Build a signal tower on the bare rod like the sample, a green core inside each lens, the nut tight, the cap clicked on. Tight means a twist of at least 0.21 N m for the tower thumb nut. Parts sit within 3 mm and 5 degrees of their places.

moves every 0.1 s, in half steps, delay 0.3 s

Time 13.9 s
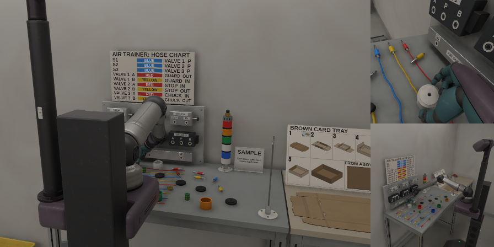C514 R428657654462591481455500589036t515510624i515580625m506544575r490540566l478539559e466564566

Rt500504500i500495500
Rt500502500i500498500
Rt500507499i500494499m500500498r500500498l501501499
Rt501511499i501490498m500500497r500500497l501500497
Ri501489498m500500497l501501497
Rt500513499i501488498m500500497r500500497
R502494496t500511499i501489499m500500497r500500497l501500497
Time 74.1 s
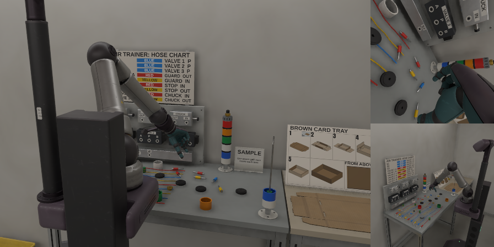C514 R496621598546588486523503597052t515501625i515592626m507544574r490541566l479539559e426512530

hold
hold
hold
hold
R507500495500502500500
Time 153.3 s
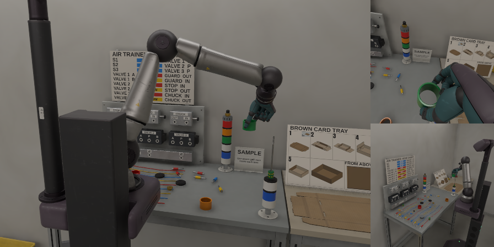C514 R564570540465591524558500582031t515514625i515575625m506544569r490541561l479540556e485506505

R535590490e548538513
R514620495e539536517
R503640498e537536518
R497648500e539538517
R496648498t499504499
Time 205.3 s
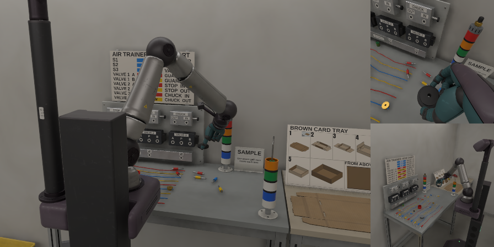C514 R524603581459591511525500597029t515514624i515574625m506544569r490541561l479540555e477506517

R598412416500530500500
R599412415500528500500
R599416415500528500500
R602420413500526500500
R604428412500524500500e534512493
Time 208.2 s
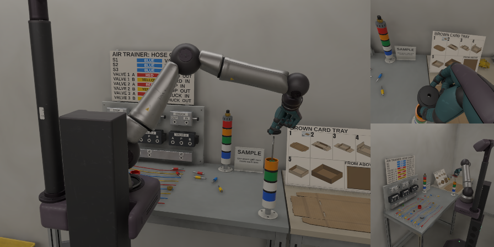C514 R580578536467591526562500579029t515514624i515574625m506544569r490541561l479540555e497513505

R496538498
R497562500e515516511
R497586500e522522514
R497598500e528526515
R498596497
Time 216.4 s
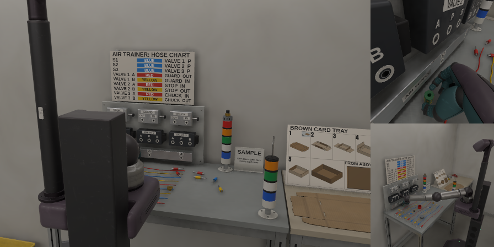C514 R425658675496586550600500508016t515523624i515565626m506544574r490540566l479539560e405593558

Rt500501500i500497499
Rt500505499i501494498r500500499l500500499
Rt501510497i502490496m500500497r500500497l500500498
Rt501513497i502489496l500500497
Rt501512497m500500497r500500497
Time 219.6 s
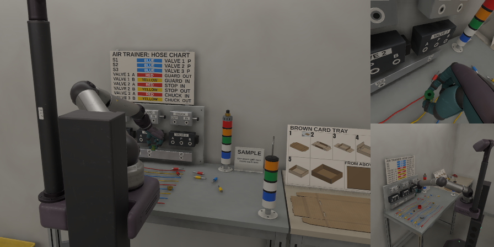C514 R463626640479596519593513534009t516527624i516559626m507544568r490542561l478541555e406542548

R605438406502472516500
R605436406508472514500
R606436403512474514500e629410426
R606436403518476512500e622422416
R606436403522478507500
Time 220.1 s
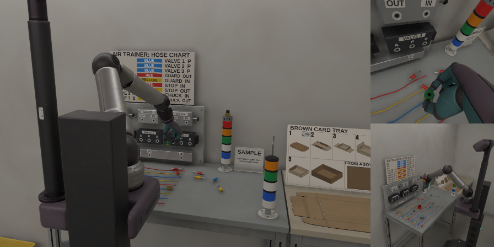C514 R483615622466593513583523551009t516527624i516559626m507544569r490542561l479540556e431517539

R604436404525480504500
R601436404527480500500
R601436404528482498500
R601436404527482493500
R602436406524484493500
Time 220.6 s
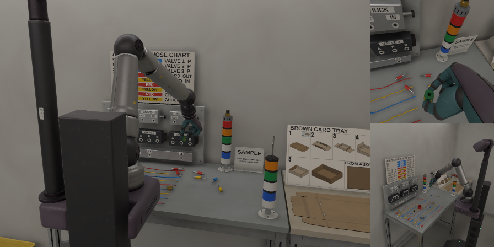C514 R503602604459589522574518565009t516527624i516559626m507544569r490542561l479540556e453504521

R602436406521486492500
R601434407519488492500
R601434407514490492500
R601434407510492493500
R603436407505492497500
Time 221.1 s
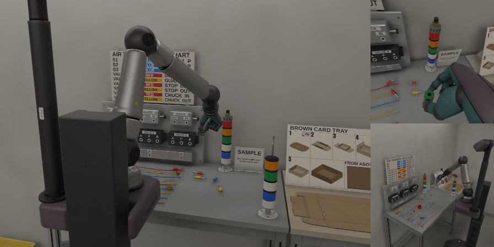C514 R523590586461587531567504574009t516527624i516559626m507544569r490542561l479540556e463500508

R605440406
R605442406500494500500
R605444406e554518511
R604446404500496500500e562522512
R606450403
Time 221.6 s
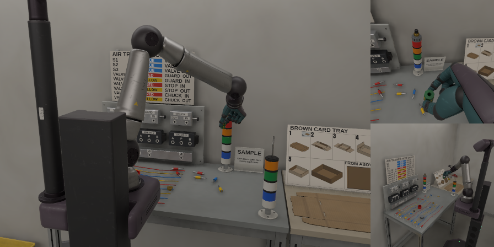C514 R544577568461587532564500577009t516527624i516559626m507544569r490542561l479540556e469500506

R606458403
R609468401500498500500
R607482402
R604502404
R591520414
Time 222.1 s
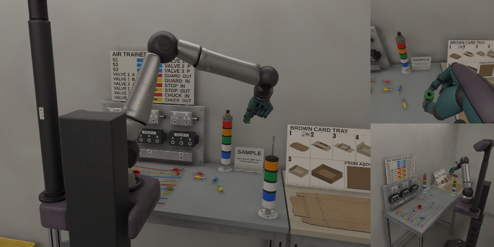C514 R566569549461587531562500578009t516527624i516559626m507544569r490542561l479540556e483505507

R567536435
R542540458
R519532479
hold
hold
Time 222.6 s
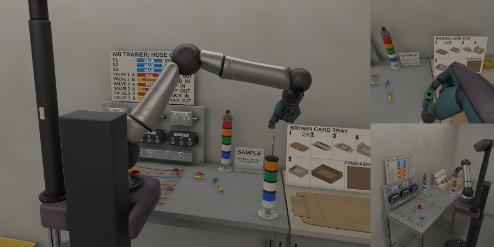C514 R581574536460586531562500578009t516527624i516559626m507544569r490542561l479540556e499514504

hold
hold
hold
hold
hold
R493498500
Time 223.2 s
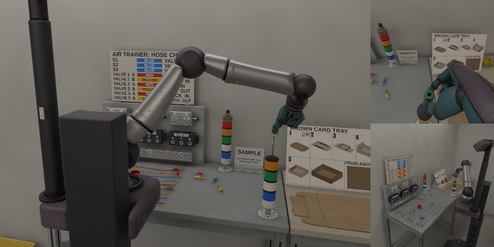C514 R582575535461587531562500578009t516527624i516559626m507544569r490542561l479540556e501515504

hold
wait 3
R496502501
R494508502502500499500
R494510502
R494508502
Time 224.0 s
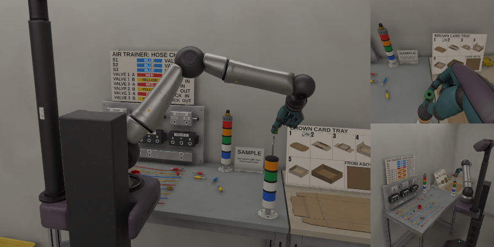C514 R581575535461587531562500578009t516527624i516559626m507544569r490542561l479540556e500515504

R494510499
R494516499
R496524498
R497532500e507508510
R497552500e513514511
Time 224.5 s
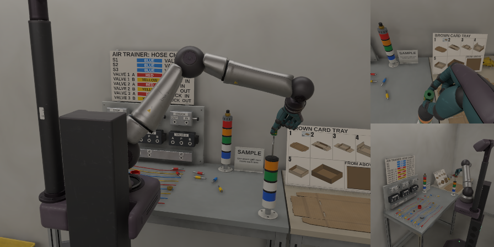C514 R581578536461587532562499578009t516527624i516559626m507544569r490542561l479540556e500515504

R497572500e518520512
R497584500e521522509
R499582498e523522508
R496568498e519518506
R496546498e513514505
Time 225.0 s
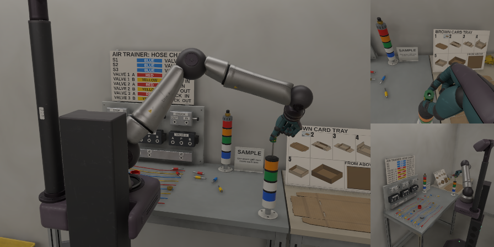C514 R581589536461586532562499578009t515527624i516559626m507544569r490542561l479540556e503518506

R496526498
hold
hold
hold
hold
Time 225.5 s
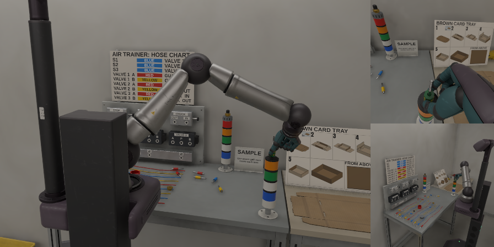C514 R581598536461586532562499578009t515527624i516559626m507544569r490542561l479540556e506521507

hold
R497498500500496500500t500502500i500497499
R497498500500492500500t500499500i500499500
R497498500500490500500t500498500i500502500
R499496496502490499500t500496500i500504500
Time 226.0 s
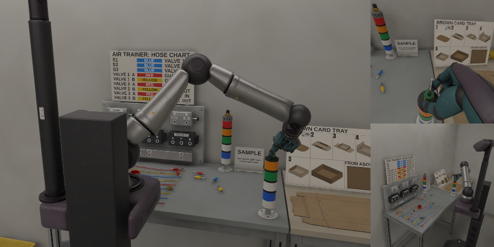C514 R581598536461587532562499578009t515527624i516559626m507544569r490542561l479540556e506521507

R509492481t500490500i499515499m500500501r500500501l500500501
R515486462t500480500i499524499m500499503r500499503l500500502
R509482440t500475500i499529499m500499504
R491482425t500484500m500500504r500499503l500500502
R457486425
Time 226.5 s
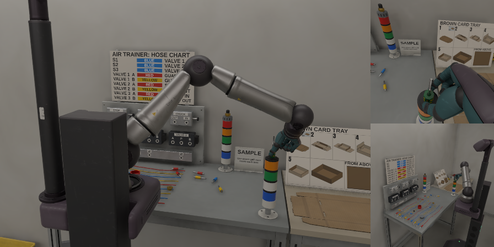C514 R582598534460587530558499582026t515517625i515572626m507544570r490541562l479540557e508522506

R422492435r500500502l500500501
R392504461l500500501
R375514493500498500500e423440505
R368526525
R367532547498496501500
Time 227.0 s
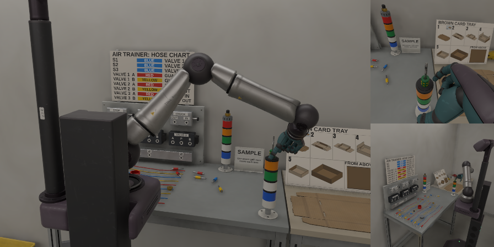C514 R576596522460587530558499582052t515501625i515592625m507544574r490540566l478540559e503516501

R372536561498494501500
R374538572497492500500
R379538578499492498500
R382540583499490498500
R385540586500488500500
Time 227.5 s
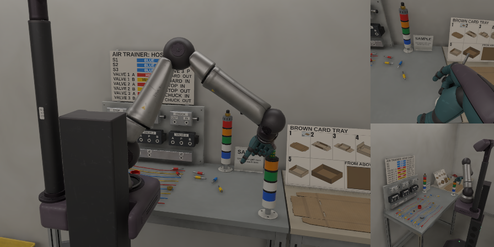C514 R551601528459587529556499583052t515501625i515592625m507544574r490540566l478540559e488506503

R388540587500486500500
R390542590500484500500
R391542592499482498500
R391542592500480497500
R391542592500478497500e480504534
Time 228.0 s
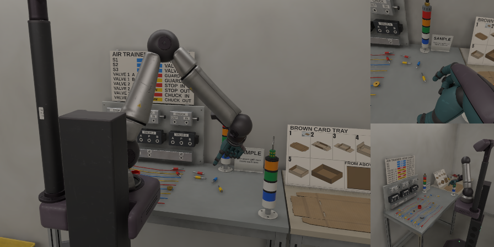C514 R528609545458587526550499587052t515501625i515592625m507544574r490540566l478540559e478503505

R391542592500474497500
R391542592500472497500
R391542592500468497500
R391542592500466497500
R391540592500462497500
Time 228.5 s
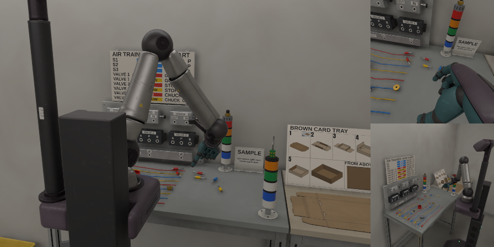C514 R504619565455588518534498594052t515501625i515593625m507544574r490541566l478540559e474503511

R391542592499460496500
R391542592499456496500
R391542592499454496500
R389542593500454497500
R388540591500454497500
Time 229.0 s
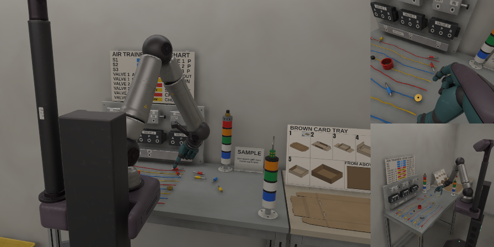C514 R483627583454589505509499600052t515501625i515593625m507544574r490541566l478540559e474508522

R387540590500454497500e475552582
R388540591500454497500
R388542591499456496500
R389542589500460497500
R391542585500470497500
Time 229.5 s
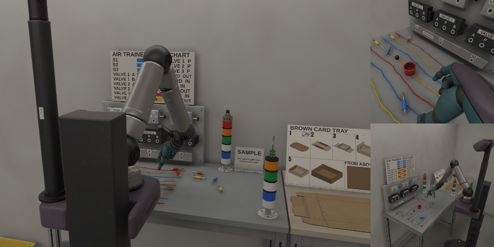C514 R463635599456590492480499598052t515501625i515593625m507544574r490541566l478540559e471518538

R397538580502480499500
R413532567
R433524550
R458514530
Re484514512
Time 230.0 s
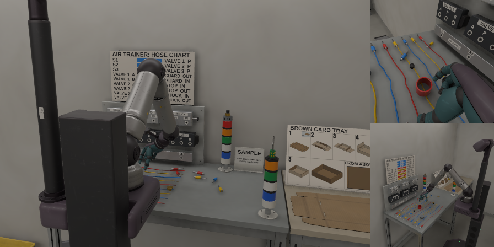C514 R442644617461590481458500591052t515501625i515593625m507544574r490541566l478540559e463529551

hold
R500500500
hold
hold
hold
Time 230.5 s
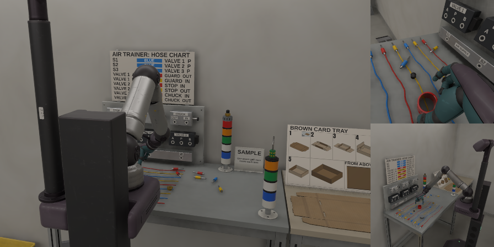C514 R435646622461590482457500590052t515501625i515593625m507544574r490541566l478540559e460532554

hold
R503500498
R505500497
hold
hold
R502498496
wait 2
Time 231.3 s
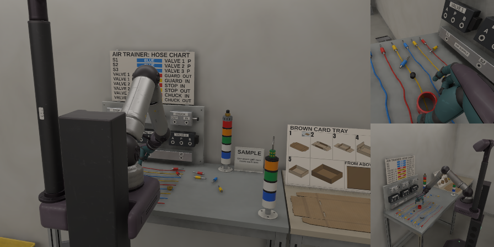C514 R436647622461590482457500590052t515501625i515593625m507544574r490541566l478540559e460532554

R502514499t500502500i500495501
R502532499t500503500i500494501
R502548499t500504500i500494500
R502552499t500503500
R500546497t500504500i500498500
R500536497i500495500
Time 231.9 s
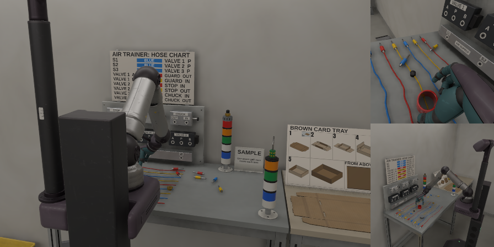C514 R436652622461590482457500590046t515504625i515586626m507544574r490541566l478540559e461535555

R500522497t500503500
Rt500503500
Rt500503500i500495500
Rt500503500i500495500
Rt500503500i500495500
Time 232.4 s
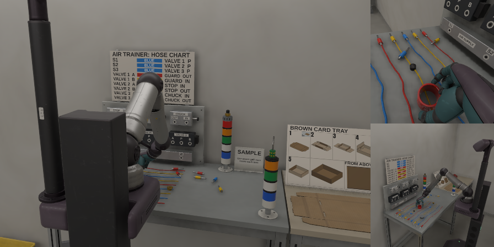C514 R436657622461590482457500590040t515508625i515581625m507544574r490541566l478540559e463540558

Rt500504500i500495500
Ri500494500
Rt500504500i500494500
Rt500502500i500497500
Rt500507499i501494498m500500499r500500498l501500499
R500496497t501511499i502490498m500500497r500500497l501500497
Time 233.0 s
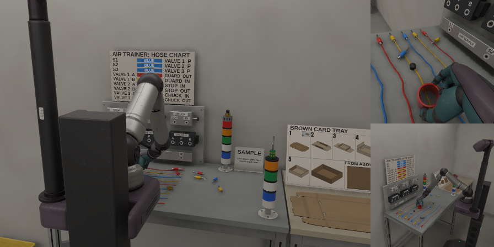C514 R436658622461590482457500590032t515512625i515574626m507544574r490541566l478540559e463540558

R505476497t500509499i501492498
R513452491m500500497r500500497
R532424480t500507499i500494499m500500497r500500497l500500498
R552404466500502500500t500506500m500500497l500500498e500428451
R574396452500506500500t500505500i500495500m500500497r500501497l500501498
R590398444500510500500
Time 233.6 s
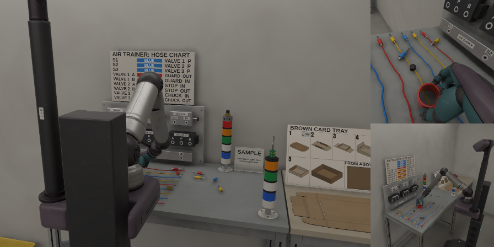C514 R437652621461590482457500590031t515513624i515573625m507544570r490540562l479540556e463535555

R604408436500516500500r500501499
R611416431498520501500i501495499
R614422429498522501500m500500501r500500501l500500501
R616426428498524501500t500504499
R617428427500526500500e510450431
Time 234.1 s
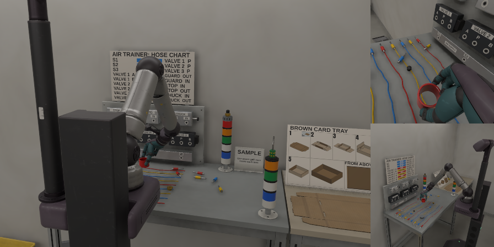C514 R455633611460591485464500593031t515512625i514573626m507544567r490541560l479541554e466520542

R619430426500528500500t500504500i500496500m500500501
R618430424500530500500
R616430425500532500500r500500501
R616428425498534501500i501496499
R615426426498534501500
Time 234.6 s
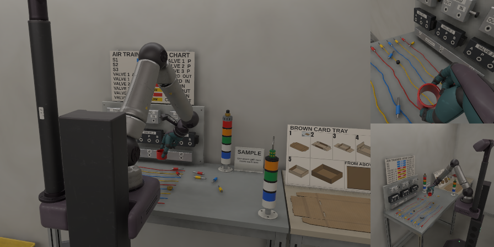C514 R475620599458591492480499598032t515512624i515573626m507544568r490541560l478541555e469510527

R614426426497534500500
R614424429499534498500
R613422428500534500500
R611420429500534500500
R611418429500534500500
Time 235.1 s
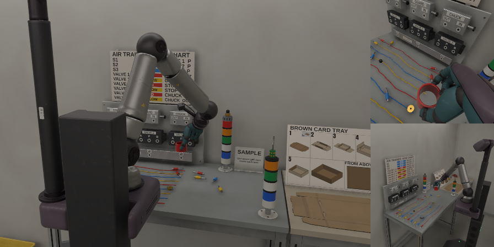C514 R501605583458591502505500600032t515512625i515573625m507544569r490541561l478541555e469503515

R611420429500534500500
R613422428500534500500
R614426426500534500500e505498487
R616430425500532500500
R616434425500532500500
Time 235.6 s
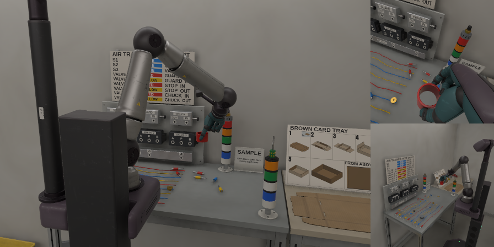C514 R523589570459590512529500596032t515512625i515573625m507544569r490541561l478541555e469500507

R618438424500530500500
R619442423500528500500
R621446422500526500500
R622452423500524500500
R624460422500522500500
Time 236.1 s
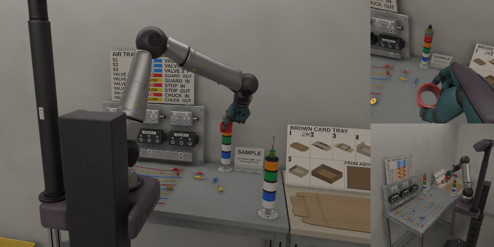C514 R547576556463590521549500587032t515512625i515573625m507544569r490541561l478541555e473501506

R624470422500520500500t501505500l501499501
R613490428
R598512438
R569546456
R542576473e552536507
